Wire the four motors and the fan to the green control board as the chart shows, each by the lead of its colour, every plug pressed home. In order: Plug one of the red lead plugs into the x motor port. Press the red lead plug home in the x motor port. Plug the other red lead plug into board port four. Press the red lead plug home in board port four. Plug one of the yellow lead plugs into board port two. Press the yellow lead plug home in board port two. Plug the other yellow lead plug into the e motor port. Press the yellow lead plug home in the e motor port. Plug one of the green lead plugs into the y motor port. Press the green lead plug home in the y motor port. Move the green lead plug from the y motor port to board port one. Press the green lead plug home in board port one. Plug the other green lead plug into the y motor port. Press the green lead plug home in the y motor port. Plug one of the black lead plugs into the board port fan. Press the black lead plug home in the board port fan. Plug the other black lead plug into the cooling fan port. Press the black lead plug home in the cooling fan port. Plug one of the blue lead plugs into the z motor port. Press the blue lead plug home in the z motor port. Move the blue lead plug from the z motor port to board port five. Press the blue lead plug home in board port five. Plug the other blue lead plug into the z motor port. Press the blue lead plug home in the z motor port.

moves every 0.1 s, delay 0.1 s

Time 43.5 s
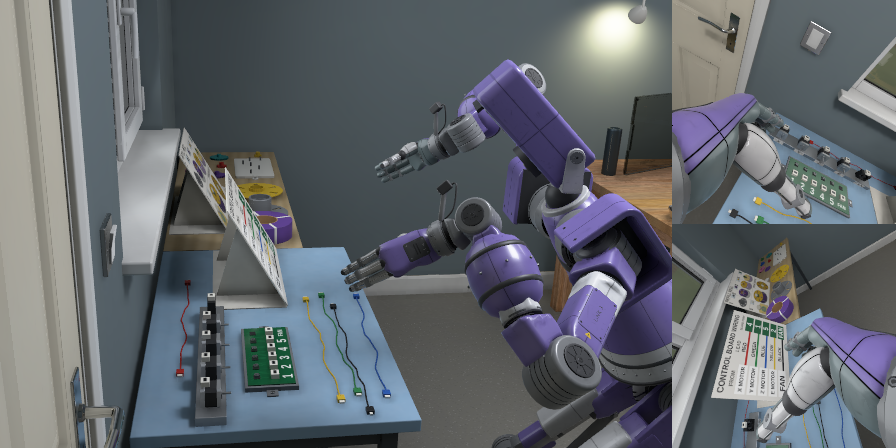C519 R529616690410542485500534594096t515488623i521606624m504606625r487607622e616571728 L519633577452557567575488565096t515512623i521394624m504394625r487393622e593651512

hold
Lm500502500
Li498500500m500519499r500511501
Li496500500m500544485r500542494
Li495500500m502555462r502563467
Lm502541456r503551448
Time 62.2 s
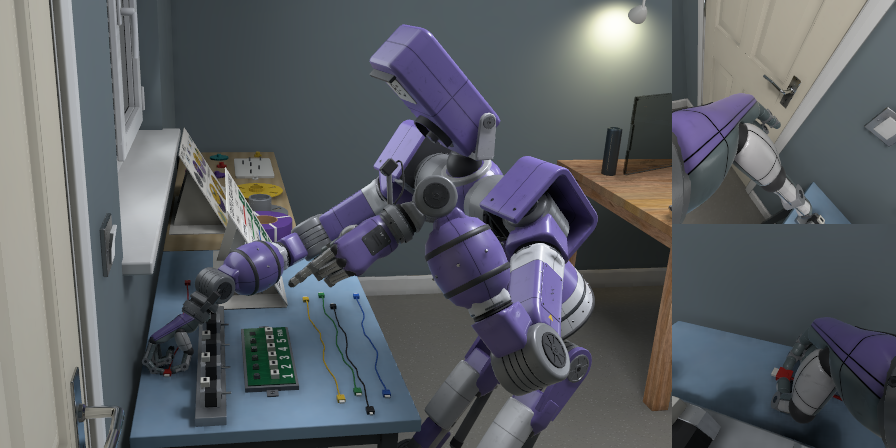C519 R415713606508586450401500484004t518533606i518560607m506544567r490541559e490659683 L493616530428557539540488591072t515512623i515395624m506456574r490460566e579644510

R500487501t500505498i501494497m500500497r500501498
R500484500t500503499i501496498
R500484499m500501498r500501499
R500490500m500501499
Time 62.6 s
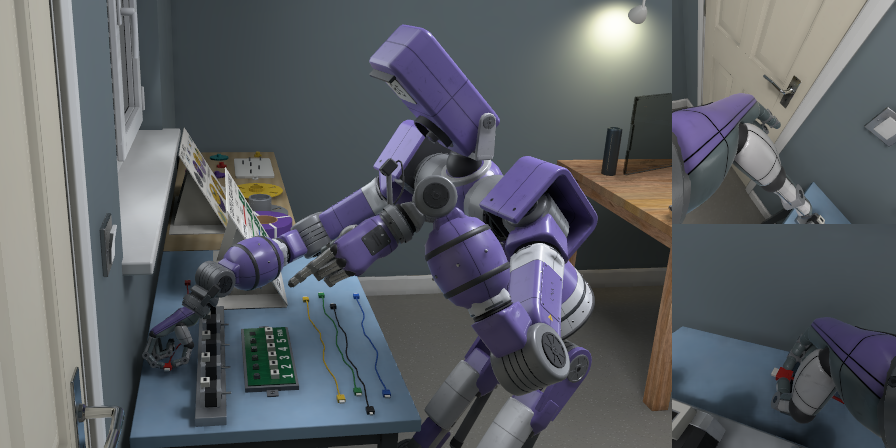C519 R415708606509586450401500484004t518533606i518560608m506544564r490542556e489658685 L493616530428557539540488591072t515512623i515395624m506456574r490460566e579644510

Rm500501500
hold
R500500500
R500499499500500501500t500504498r500500501
R500494495502496505500t501507497i501493496
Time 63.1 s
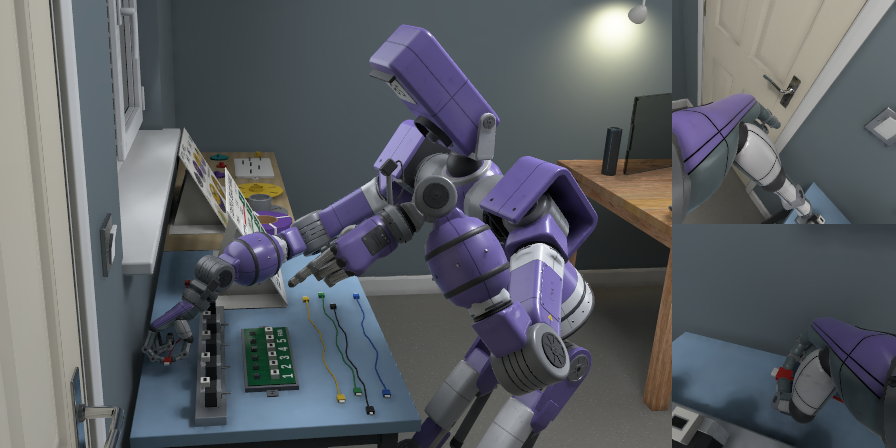C519 R415706606509586450401501484005t518533606i518560608m506545563r490543556e489658686 L493616530428557539540488591072t515512623i515395624m506456574r490460566e579644510

R501489491504492509500i501492496
R501485487506490512500t501508497i502491496
R501485487507489513500r500500499
R502484486507489514500t501509496m500500499
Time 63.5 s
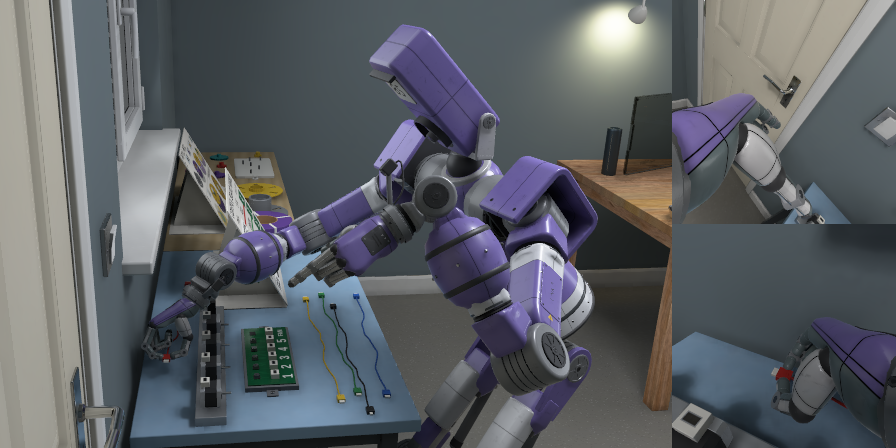C519 R415702603503589455404491475004t518533606i518560608m506545563r490543557e488657685 L493616530428557539540488591072t515512623i515395624m506456574r490460566e579644510

R502484487507489514500i501491495
R502484486506489514500
R502484486506489514500
R503485486507489514500
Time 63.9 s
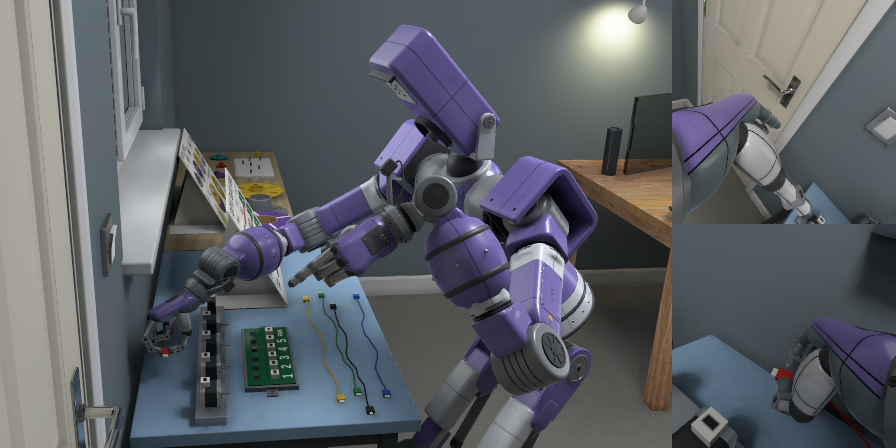C519 R415696598493593464411478460004t518533606i519560608m506545563r490543556e486655684 L493616530428557539540488591072t515512623i515395624m506456574r490460566e579644510

R502483486507490514500e494492497
R502484486506490514500
R502484486506490514500
R503484484506490514500
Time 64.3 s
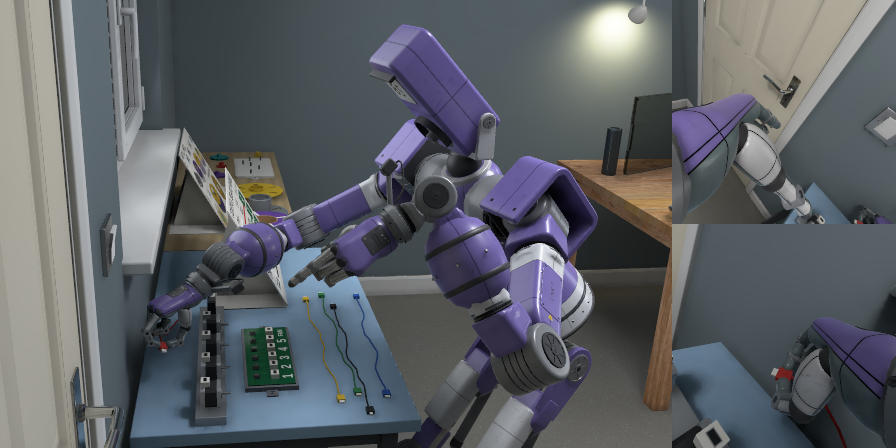C519 R415689592477593472426465443004t518533606i519560608m506545562r490543556e484652683 L493616530428557539540488591072t515512623i515395624m506456574r490460566e579644510

R502482484506491515500
R501480483506491516500
R501479482506491516500
R500478480506492515500
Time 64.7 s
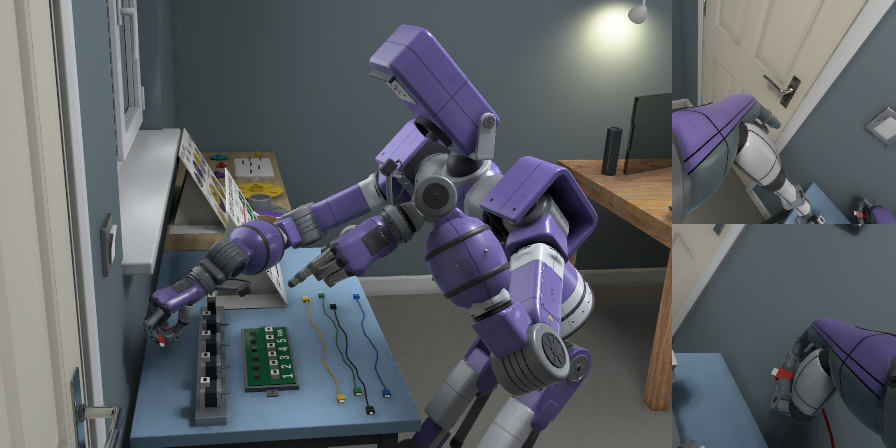C519 R415682586463590476440458432004t518533606i519560608m506545562r490543556e483651680 L493616530428557539540488591072t515512623i515395624m506456574r490460566e579644510

R499476479506492515500
R499473477506492516500
R499471476505492517500
R499467474504493517500
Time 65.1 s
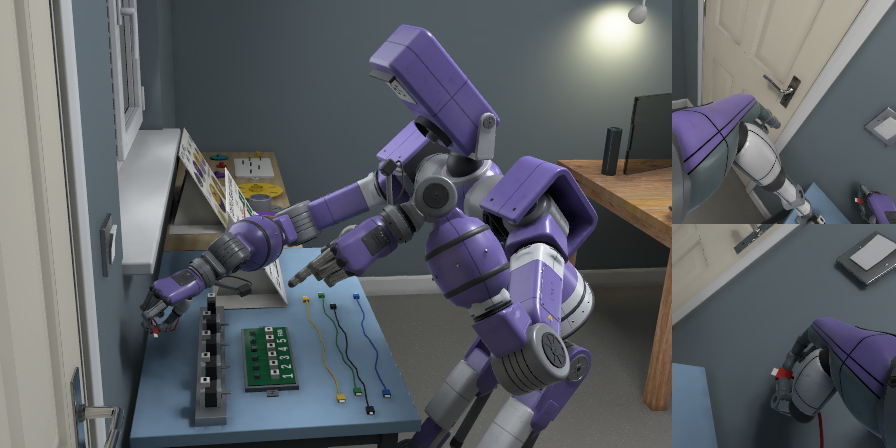C519 R414673578447582479459454421004t518533606i519560608m506545562r490543556e480648675 L493616530428557539540488591072t515512623i515395624m506456574r490460566e579644510

R498463474504493517500
R499459475504494517500e491483483
R502457477504494517500e492481485
R505454481504494518500e493482490
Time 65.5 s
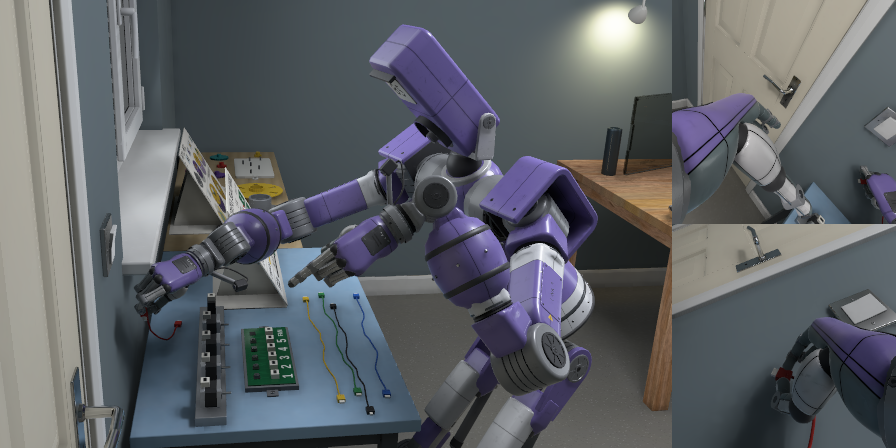C519 R412656566429567478482452414004t518533606i519560608m506545562r490543556e476643667 L493616530428557539540488591072t515512623i515395624m506456574r490460566e579644510

R508457486504493518500e494483495
R514478495507493515500i501490495
R518498501510493512500i501491495
R523522506513494509500
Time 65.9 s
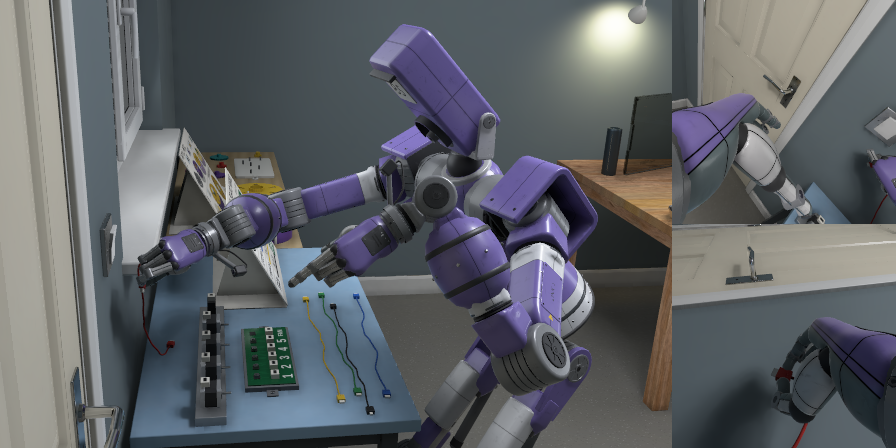C519 R415639560417550476501458409004t518533606i518560608m506545562r490543556e474636665 L493616530428557539540488591072t515512623i515395624m506456574r490460566e579644510

R524536510514494506500
R525546512514494504500
R522546512512494502500i502490494
R523549512512495501500i502491495
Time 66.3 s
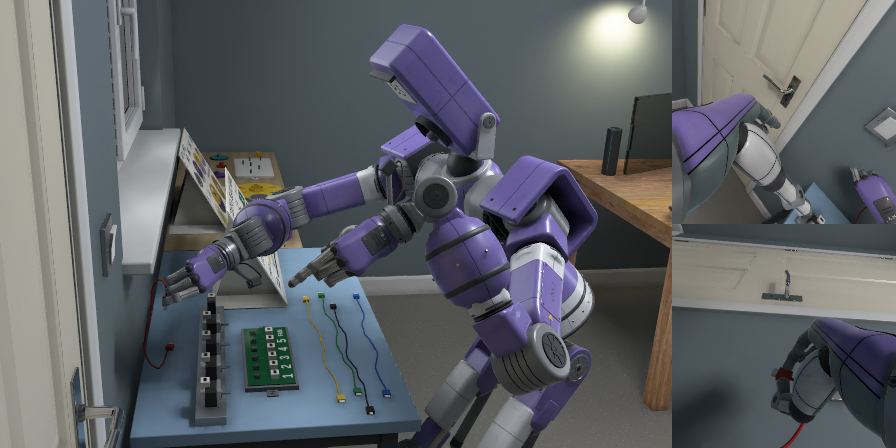C519 R425651563414546477513476404004t518533606i518560608m506545562r490543556e475638671 L493616530428557540540488591072t515512623i515395624m506456574r490460566e579644510

R522548513511495501500i502490494e504508511
R522547512511495500500i502491495e504508510
R520544512510496499500e505509508
R516540509507497499500
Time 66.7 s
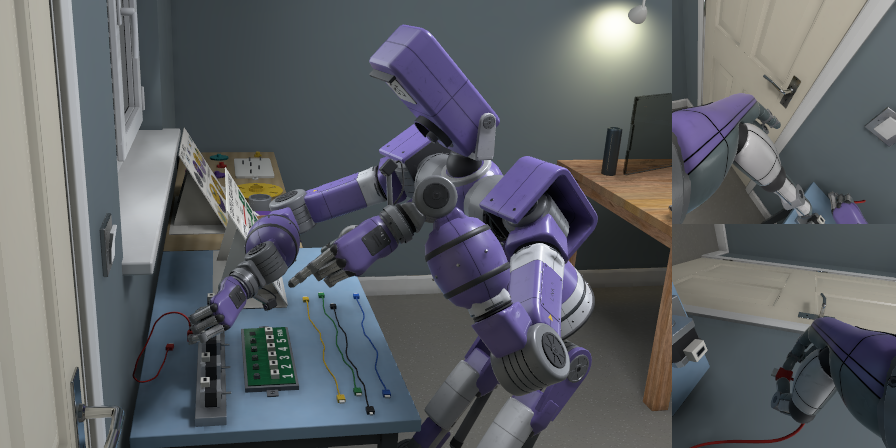C519 R434671568415548478520492402004t518533606i518560608m506545562r490543556e477642676 L493616530428557539540488591072t515512623i515395624m506456574r490460566e579644510

R510533506504498500500
R504527502t501508497
R500519500
R500511499
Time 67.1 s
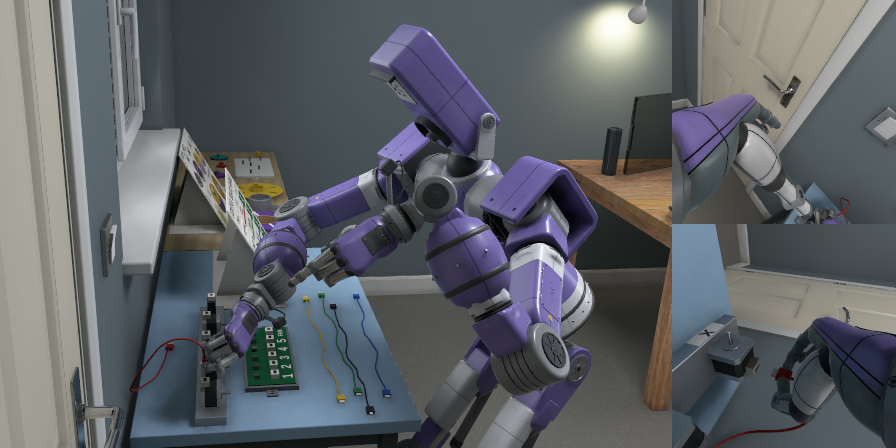C519 R439686571416550479523499403004t518533606i519560608m506545562r490543556e480648677 L493616530428557539540488591072t515512623i515395624m506456574r490460566e579644510

hold
hold
hold
R500500501500501500500
R500501501500502500500
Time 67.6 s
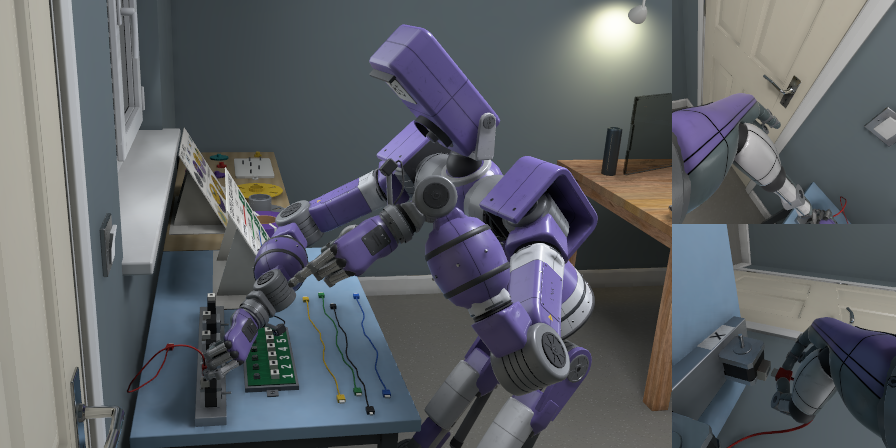C519 R439689571416550479523499403004t518533606i519560608m506545562r490543556e481649676 L493616530428557539540488591072t515512623i515395624m506456574r490460566e579644510

R500503500
R499503499500501500500
R499503500
R500502500
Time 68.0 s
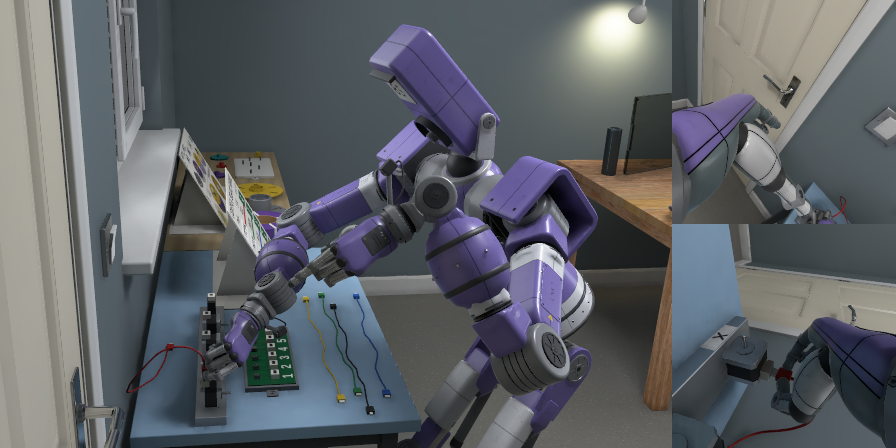C519 R439690571416551481522499402004t518533606i519560608m506545562r490543556e481650676 L493616530428557539540488591072t515512623i515395624m506456574r490460566e579644510

R500503500
hold
Rt502510496i502490494
Rt502512495i502488493
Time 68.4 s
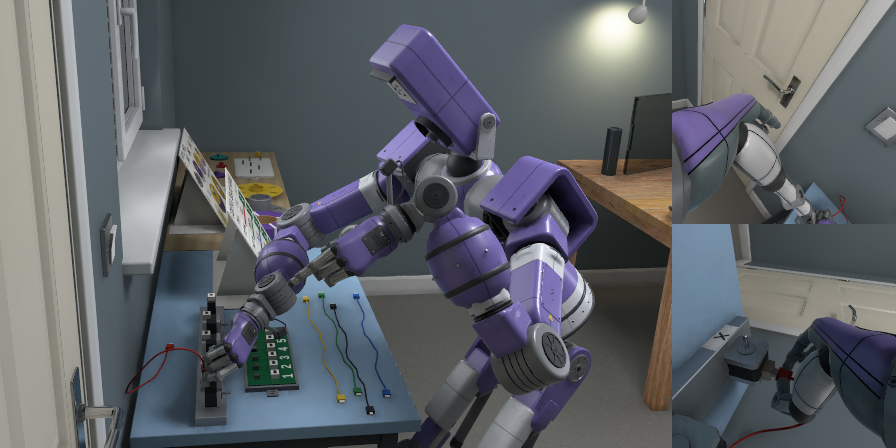C519 R439690571416550481521499402004t518533606i519560608m506545562r490543556e482651676 L493616530428557539540488591072t515512623i515395624m506456574r490460566e579644510

Rt502513494i502487492
Rt502515492i502485490
Rt503517491i503484489
Rt503519490i504482488
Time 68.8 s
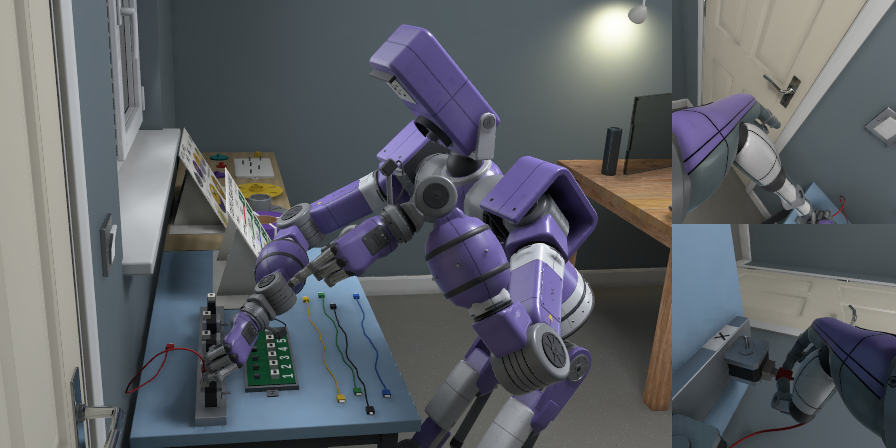C519 R439690571416550481521499402004t518533606i519560608m506545562r490543556e482651676 L493616530428557539540488591072t515512623i515395624m506456574r490460566e579644510

hold
hold
Ri504482488
R501501499
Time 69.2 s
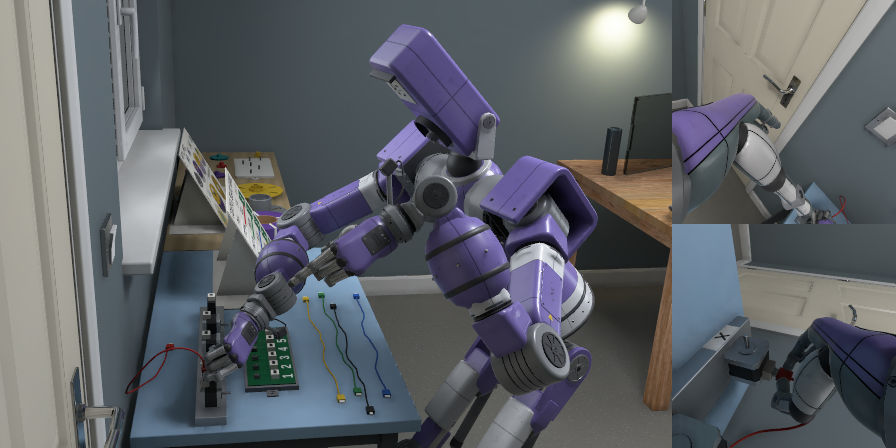C519 R439690571416550481521499402004t518533607i518560608m506545562r490543556e482651676 L493616530428557539540488591072t515512623i515395624m506456574r490460566e579644510

R501502499
R501504499
R502506499
R502507499
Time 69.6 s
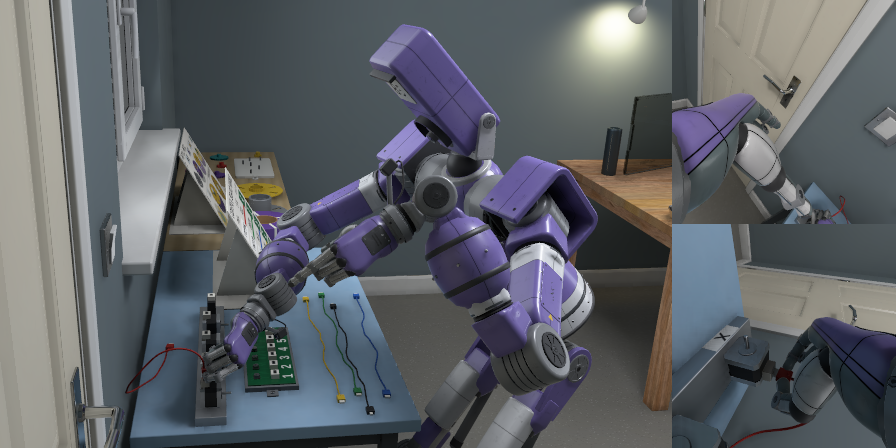C519 R439690571416550481521499402004t518533607i518560608m506545562r490543556e482651676 L493616530428557539540488591072t515512623i515395624m506456574r490460566e579644510

R502508500
R502508500
hold
hold
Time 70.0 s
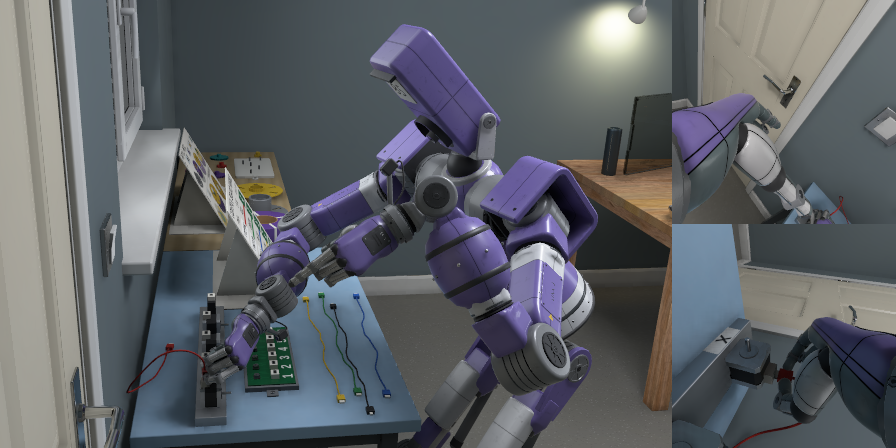C519 R439691570416550481521499402004t516533606i518560608m506545562r490543556e482652675 L493616530428557539540488591072t515512623i515395624m506456574r490460566e579644510

hold
R500504501t504512494i503488493
R500501500t501502499i501498499
R499500500t500499500i499501500
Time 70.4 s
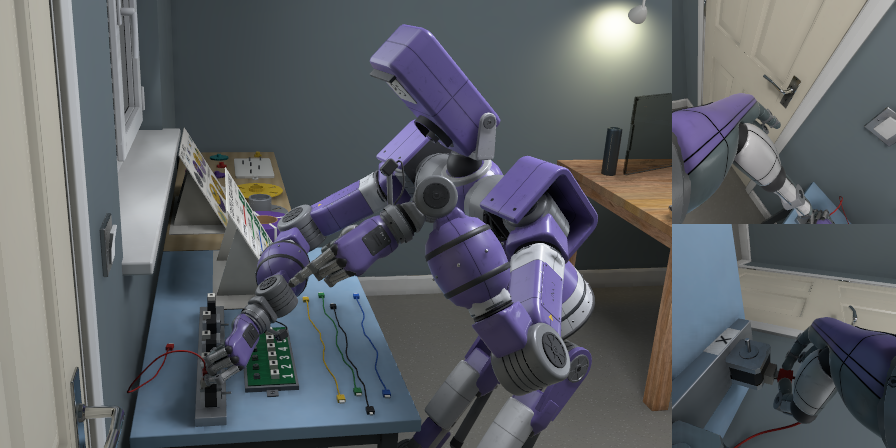C519 R439691570416550481521499402004t516534606i520560608m506545562r490543556e482652675 L493616530428557539540488591072t515512623i515395624m506456574r490460566e579644510

Rt500498500i498502500
Rt500497501i499502500
Rt500496501i499503499
R500500500i499503500
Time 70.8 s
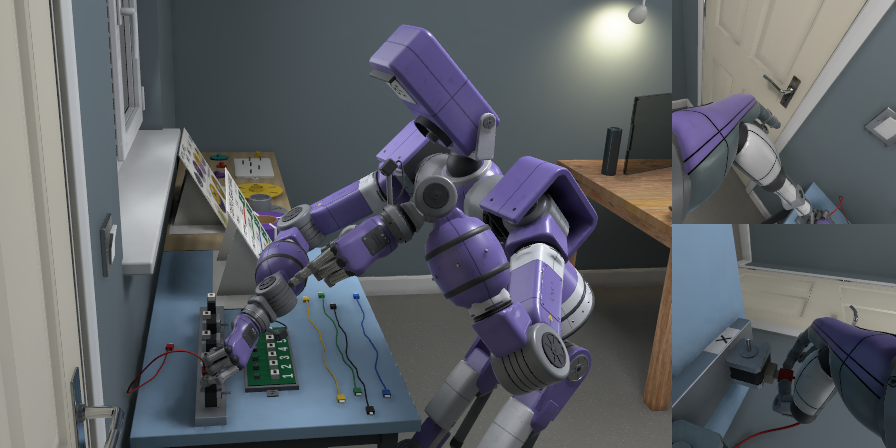C519 R439691570416551481521499402007t516532606i518562609m506545562r490543556e482651675 L493616530428557539540488591072t515512623i515395624m506456574r490460566e579644510

R500499500t500499500i499503500m500499503r500499503
R499495500499500500500t501500500m500499506r500498506
R498490500498500500500m500500507r500497507
R497487500498500499500t501500500m500500506r500499506
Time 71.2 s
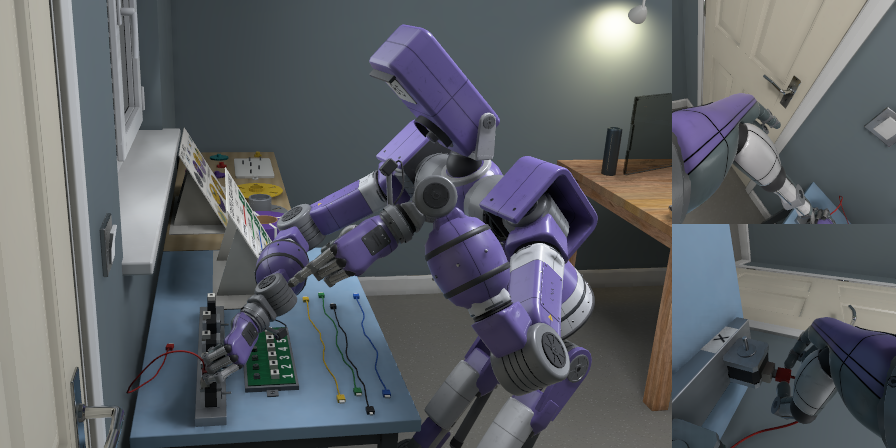C519 R439690570416550481521498402010t516529607i517565608m506544567r490541560e482651676 L493616530428557539540488591072t515512623i515395624m506456574r490460566e579644510

R497488500498500499500t501500500m500500506r500500504
R498492500r500500503
hold
Rm500500501
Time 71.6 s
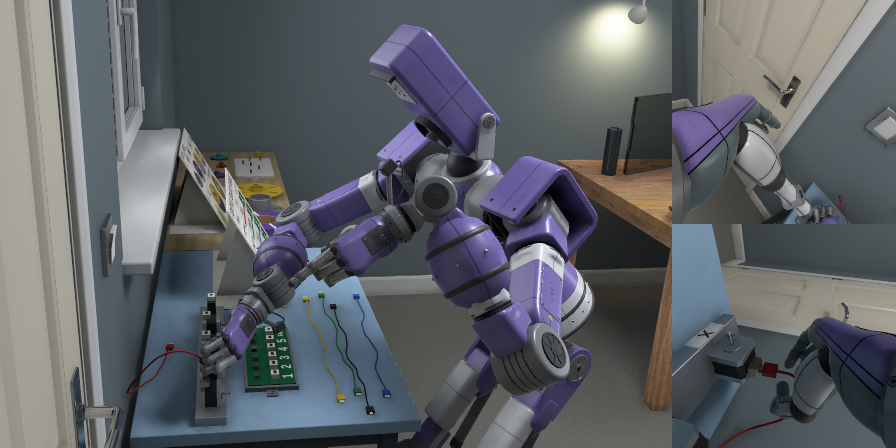C519 R438686570416551480521496402011t517529607i517566608m506544573r490540565e481649677 L493616530428557539540488591072t515512623i515395624m506456574r490460566e579644510

hold
Rt500503500i500496500
R499501499t501505500i501494500
R499501498
Ri501494499
R501500499t500501500i501494500
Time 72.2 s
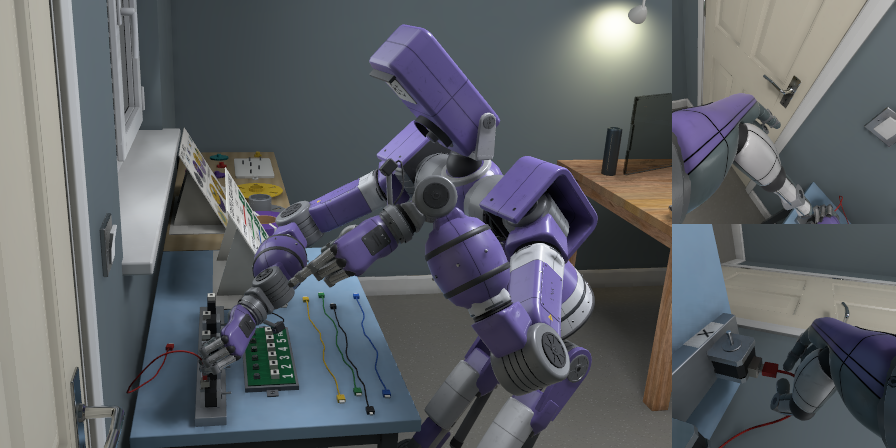C519 R438686570416551480521496402004t518533607i518561609m506543574r490540566e481650676 L493616530428557539540488591072t515512623i515395624m506456574r490460566e579644510

Rt500501500i501495500
Rt499502500i500495500
R500501501t499503499i500495499
R500503502t500504500i501495499
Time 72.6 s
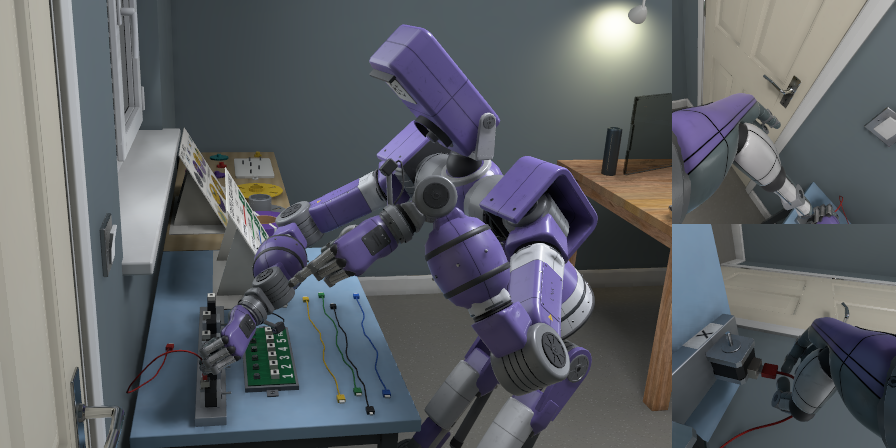C519 R438686570416551480521496402000t518535607i519555608m506543574r490540566e481650676 L493616530428557539540488591072t515512623i515395624m506456574r490460566e579644510

R500504503i501495499
R501504503t501503500i501495499
R501506502500500500500t501500499i500499499
R500508502t501504498i500496497r500500499
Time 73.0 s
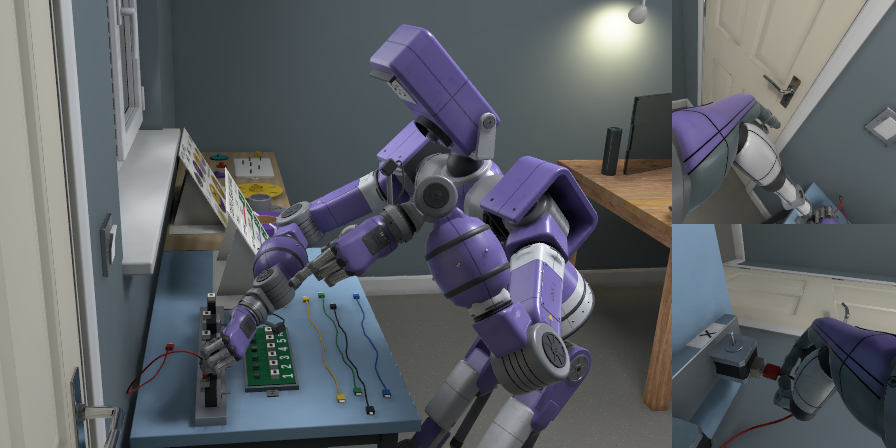C519 R438687571416550479521496402000t517537607i520551609m506543574r490540566e481650677 L493616530428557539540488591072t515512623i515395624m506456574r490460566e579644510

R499511502t502506497i501494496m500500497r500500497
R500512502t502507497i502493496
R500514502m500500497r500500497
R500514503m500500497r500500497
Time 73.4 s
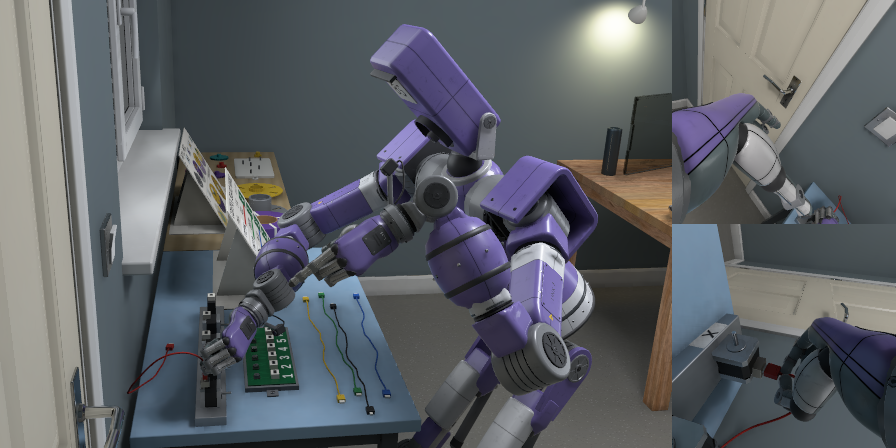C519 R438688571416550479522495402000t517539606i521550607m506544572r490540563e482651677 L493616530428557539540488591072t515512623i515395624m506456574r490460566e579644510

Ri497496498m500500497
Rm500500497r500500497
Rm500500497r500501497
Rm500500497
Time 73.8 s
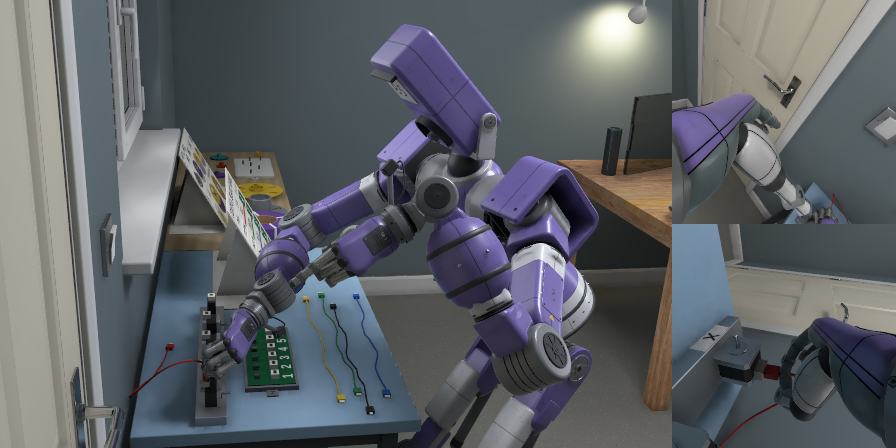C519 R438688571416550479521494402000t517539605i520550606m506544568r490540560e482652677 L493616530428557539540488591072t515512623i515395624m506456574r490460566e579644510

Rm500500497r500501498
Rm500500497r500501498
Rm500501498
Rm500501498r500501499
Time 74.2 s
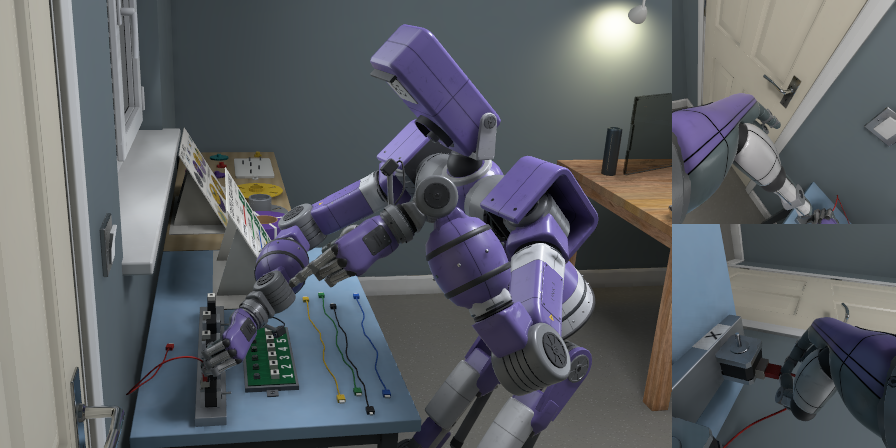C519 R438688571416550479522495402000t516539605i520550606m506544565r490541558e482652677 L493616530428557539540488591072t515512623i515395624m506456574r490460566e579644510

R500511502m500501499r500501499
R500507501t501501500i500500499m500500502r500500502
R500502501t501493501i499510502m500500505r500499505
R500501501t501488502i498516502m500498508r500499505e498496500
Rt501488502i498514501m500499508r500499506
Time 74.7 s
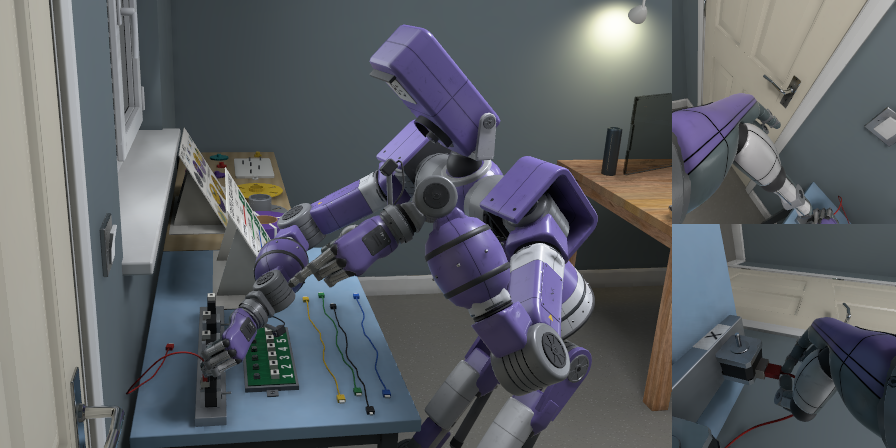C519 R438688571416551479521496402000t517536606i519556607m507544566r490542559e482651677 L493616530428557539540488591072t515512623i515395624m506456574r490460566e579644510

Ri498511500r500499505
R502500500t500497500i499504500m500500504r500499504
R511494501t500500499i500501500
R522487504501500499500i500498500r500500501
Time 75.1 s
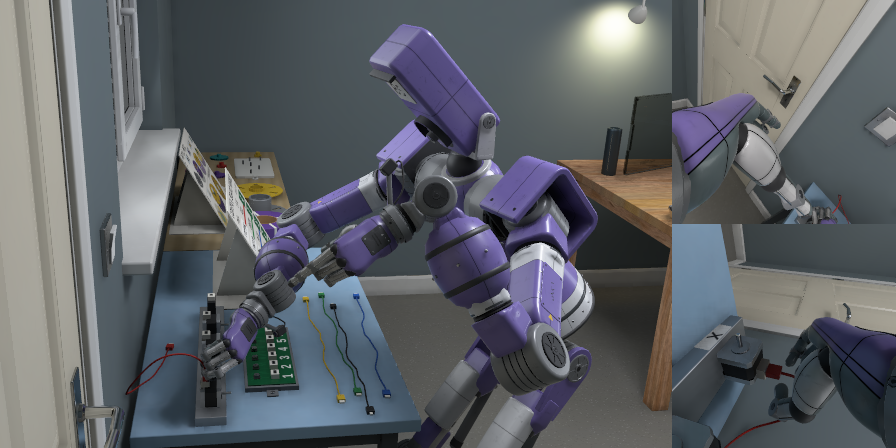C519 R439688571416551480521496402015t517526607i517569608m507543574r490540565e482650677 L493616530428557539540488591072t515512623i515395624m506456574r490460566e579644510

R525474513499499497500
R520464523496499494500
R510461534494499492500
R502463540493500490500
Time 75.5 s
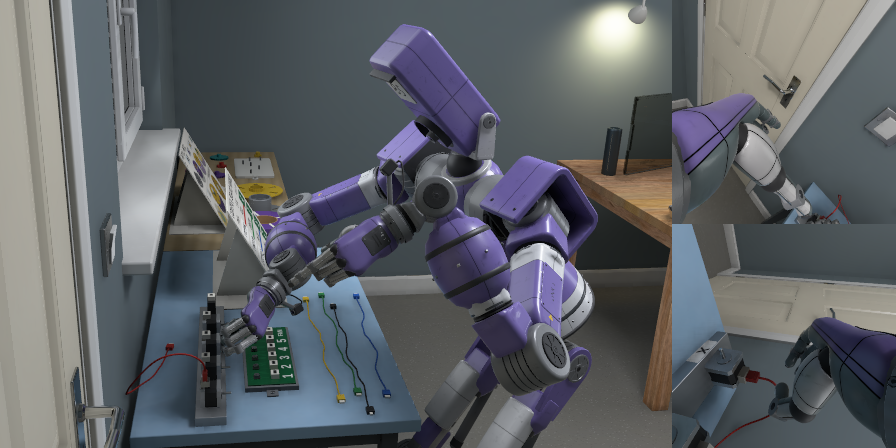C519 R447679576419553478522493403013t517527606i517567608m507543575r490540566e481647684 L493616530428557540540488591072t515512623i515395624m506456574r490460566e579644510

R496465545493501490500
R492469546494501491500
R489471548494503493500
R487473549494504494500
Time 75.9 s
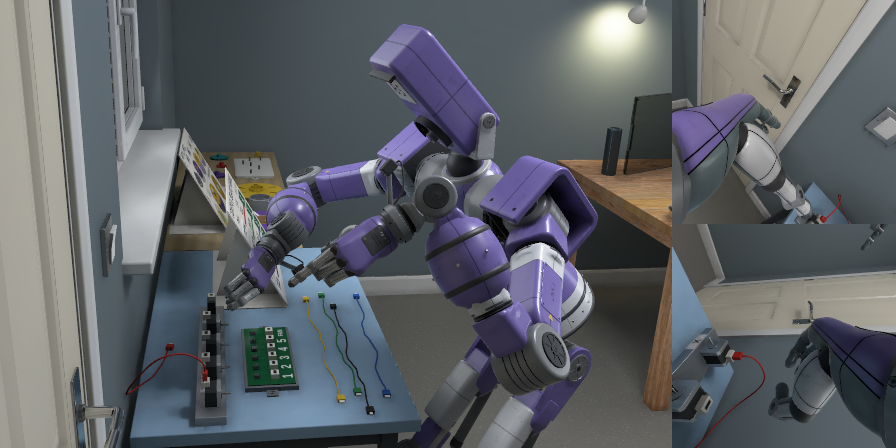C519 R447663595426562472519479404013t517527606i517567608m507543575r490540566e485634703 L493616530428557540540488591072t515512623i515395624m506456574r490460566e579644510

R487475549495505494500
R486474549495506495500
R487476548495506496500
R486476550494507497500
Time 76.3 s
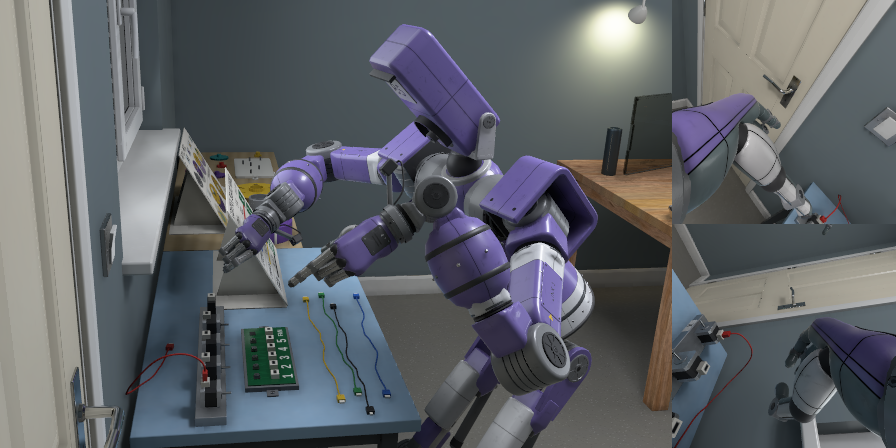C519 R443653616429565473510471405013t517527606i517567608m507543575r490540566e495621720 L493616530428557540540488591072t515512623i515395624m506456574r490460566e579644510

R487477548494508498500
R488477548495509499500
R488476548495509499500e536475521
R488476549495509500500e536479517
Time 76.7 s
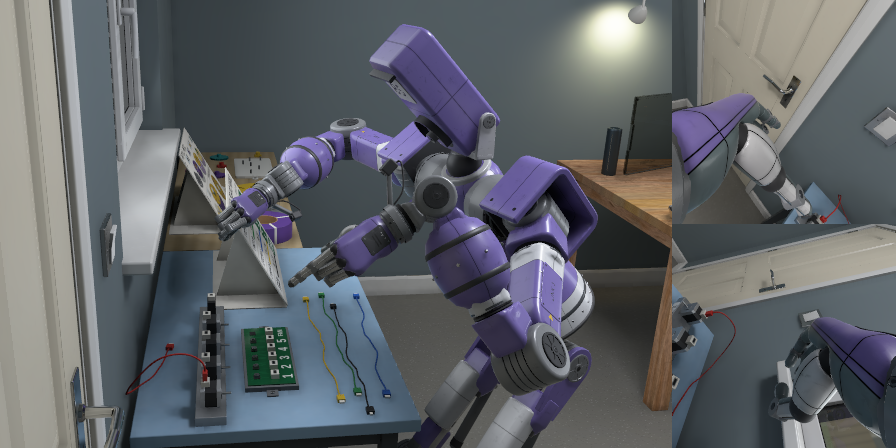C519 R439644634428564475500464407013t517527606i517567608m507543575r490540566e509608732 L493616530428557540540488591072t515512623i515395624m506456574r490460566e579644510

R489476550494509501500
R490477549495509501500
R491478543495509501500
R492482536496508501500
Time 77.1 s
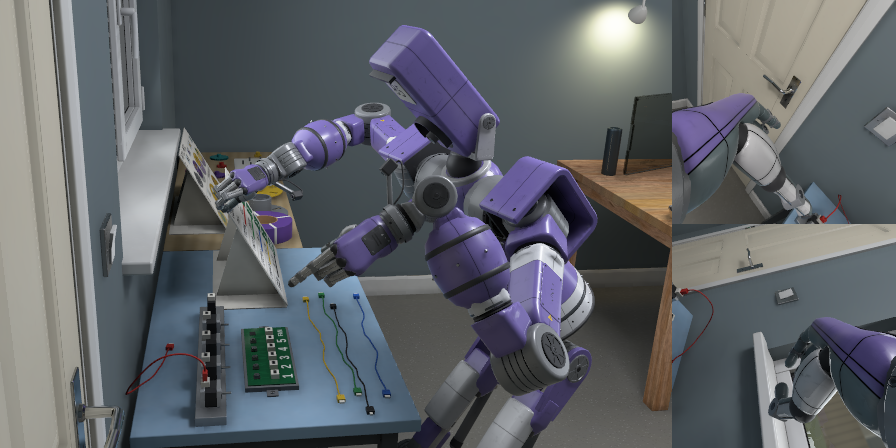C519 R435633657424562480487456411013t517527606i517567608m507543575r490540566e525599737 L493616530428557539540488591072t515512623i515395624m506456574r490460566e579644509

R495487527497505501500
R497490520498504502500
R498495510
hold
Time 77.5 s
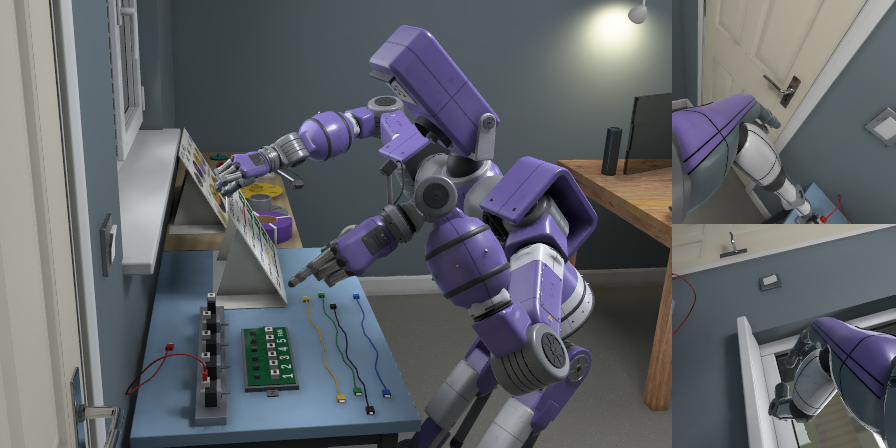C519 R433628667421559483482452414013t517527606i517567608m507543575r490540566e533595739 L493616530428557539540488591072t515512623i515395624m506456574r490460566e579644509

hold
hold
B500500499
B500500494
B500500483
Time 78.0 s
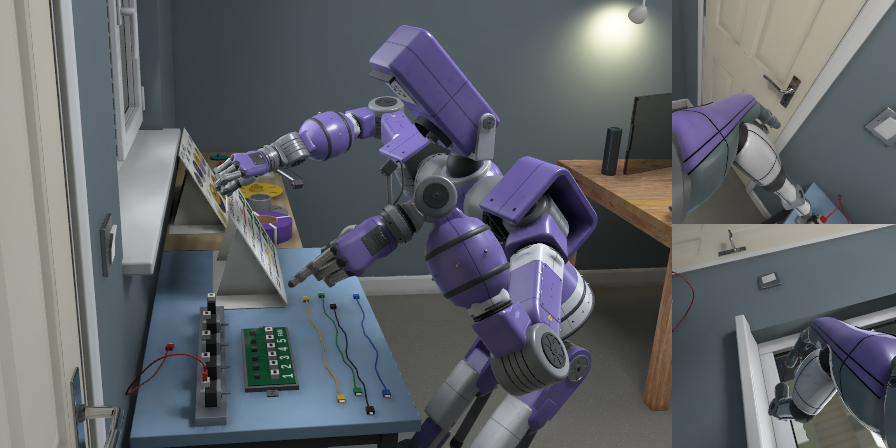C519 R433628668421559483482452414013t517527606i517567608m507543575r490540566e533595739 L493616530428557539540488591072t515512623i515395624m506456574r490460566e578644509

B500500470
B499500457
B499500446
B500500437
